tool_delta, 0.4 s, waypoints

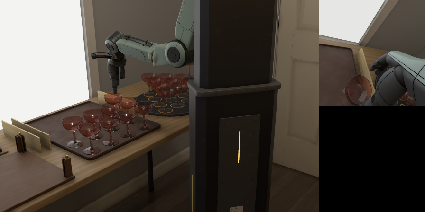R -222 571 1794, 0 100 0, -11 0 99, 96, tips 20 -1 149, 31 114 150, 9 113 150, -13 48 79. Camera 1509, -1 35 94, 100 3 0

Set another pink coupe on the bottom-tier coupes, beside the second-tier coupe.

R510495514500501500501i500500500m500500500r500500500
